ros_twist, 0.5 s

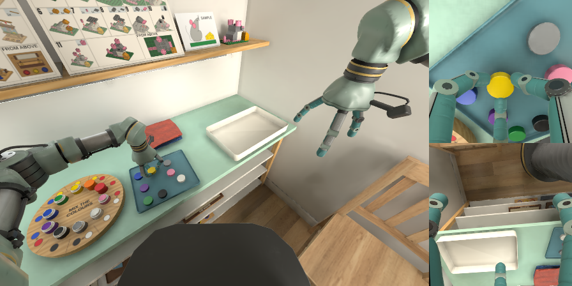R 424 -306 1113, 0 0 -100, 0 100 0, 142, tips 0 -82 147, 71 41 147, -71 41 147. L 524 287 810, 0 0 -100, 41 -91 0, 31, tips 0 24 145, 20 -12 145, -20 -11 145. Base. Camera 109 -1 1380, 72 -1 -69, -1 -100 0

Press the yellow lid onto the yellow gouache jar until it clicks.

right_twist: {linear: {x: -0.001, y: 0.001, z: 0.000}, angular: {x: 0.00, y: 0.00, z: 0.00}}
right_gripper: {position: 0.142}
right_thumb: {thumb_x: 0.000, thumb_y: 0.000, thumb_z: 0.000}
right_index: {index_x: 0.000, index_y: 0.000, index_z: 0.000}
right_middle: {middle_x: 0.000, middle_y: 0.000, middle_z: 0.000}
left_twist: {linear: {x: -0.068, y: 0.193, z: 0.078}, angular: {x: -0.01, y: -0.01, z: 0.43}}
left_gripper: {position: 0.016}
left_thumb: {thumb_x: 0.000, thumb_y: 0.000, thumb_z: 0.000}
left_index: {index_x: 0.000, index_y: 0.000, index_z: 0.000}
left_middle: {middle_x: 0.000, middle_y: 0.000, middle_z: 0.000}
cmd_vel: {linear: {x: 0.000, y: 0.000}, angular: {z: 0.000}}
